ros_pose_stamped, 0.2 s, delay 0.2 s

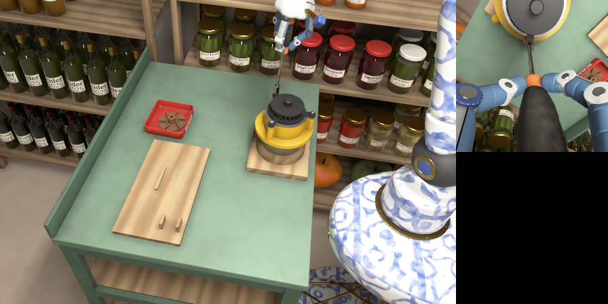R 392 -297 320, 7 0 -100, 99 16 7, 18, tips 0 -14 145, 17 9 145, -16 9 145. Base. Camera 386 595 879, 10 -67 -73, -98 -18 3
pose: {position: {x: 0.3917, y: -0.2970, z: 0.3201}, orientation: {x: 0.649, y: 0.760, z: 0.023, w: 0.030}}
gripper: {position: 0.0184}
thumb: {thumb_x: 0.0000, thumb_y: -0.0143, thumb_z: 0.1455}
index: {index_x: 0.0166, index_y: 0.0088, index_z: 0.1451}
middle: {middle_x: -0.0162, middle_y: 0.0091, middle_z: 0.1455}
base: {forward: 0.0000, left: 0.0000, turn_left: 0.000}

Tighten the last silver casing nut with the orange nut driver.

pose: {position: {x: 0.3930, y: -0.2939, z: 0.3188}, orientation: {x: 0.930, y: 0.367, z: 0.011, w: 0.037}}
gripper: {position: 0.0035}
thumb: {thumb_x: 0.0005, thumb_y: -0.0090, thumb_z: 0.1435}
index: {index_x: -0.0103, index_y: 0.0036, index_z: 0.1303}
middle: {middle_x: 0.0107, middle_y: 0.0019, middle_z: 0.1296}
base: {forward: 0.0001, left: 0.0001, turn_left: 0.000}
